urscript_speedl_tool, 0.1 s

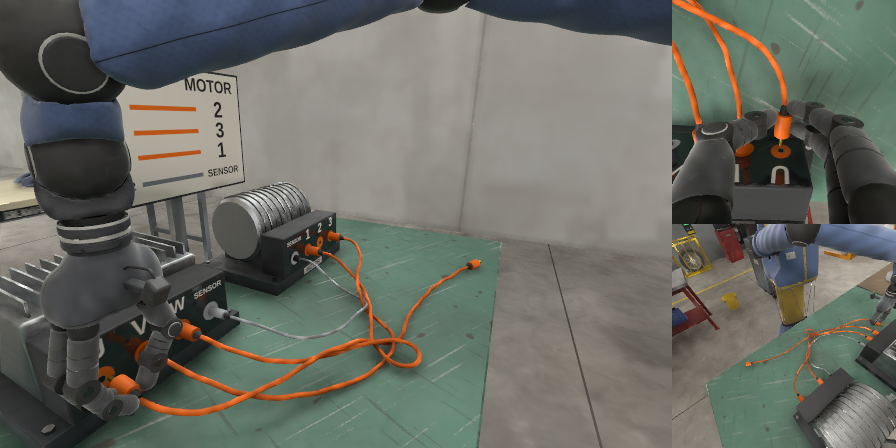R -240 300 317, -1 100 0, -46 0 -89, 12, tips 0 -19 176, 15 13 177, -15 17 178. Base. Camera 389, 0 30 95, 100 -1 0

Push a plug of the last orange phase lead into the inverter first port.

speedl(in_tool([0.005, -0.004, 0.007, 0.00, 0.00, 0.00]), a=5)
rq_move(255)
set_thumb([0.000, 0.000, 0.000])
set_index([0.000, 0.000, 0.000])
set_middle([0.000, 0.000, 0.000])
set_base([0.000, 0.000, 0.00])
